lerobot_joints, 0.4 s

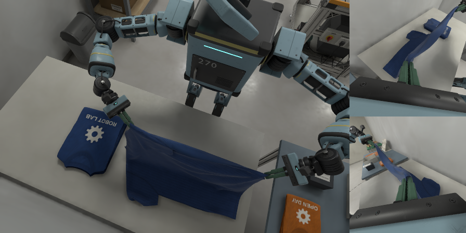R joints 77 72 -77 101 -29 35 -76, 507 -267 318, 45 84 -30, 89 -46 1, 3. L joints 86 74 -72 97 -58 56 -47, 504 337 340, 40 -67 -62, -87 -50 -2, 2. Torso joints 514. Base. Camera 774 13 1159, -41 -12 -91, -37 93 4
{"right_j1.pos": 77.2, "right_j2.pos": 72.2, "right_j3.pos": -77.1, "right_j4.pos": 100.5, "right_j5.pos": -29.3, "right_j6.pos": 35.2, "right_j7.pos": -76.0, "right_grip.pos": 3, "left_j1.pos": 85.5, "left_j2.pos": 73.9, "left_j3.pos": -71.9, "left_j4.pos": 96.7, "left_j5.pos": -58.4, "left_j6.pos": 56.4, "left_j7.pos": -47.3, "left_grip.pos": 2, "t1.pos": 514.0, "forward.pos": 0.0, "left.pos": 0.0, "turn_left.pos": 0.0}

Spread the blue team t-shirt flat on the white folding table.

{"right_j1.pos": 68.6, "right_j2.pos": 76.6, "right_j3.pos": -80.0, "right_j4.pos": 103.9, "right_j5.pos": -23.1, "right_j6.pos": 42.0, "right_j7.pos": -92.3, "right_grip.pos": 5, "left_j1.pos": 77.6, "left_j2.pos": 80.9, "left_j3.pos": -74.6, "left_j4.pos": 105.7, "left_j5.pos": -57.4, "left_j6.pos": 56.6, "left_j7.pos": -57.3, "left_grip.pos": 0, "t1.pos": 515.0, "forward.pos": -0.2, "left.pos": 0.0, "turn_left.pos": 0.0}
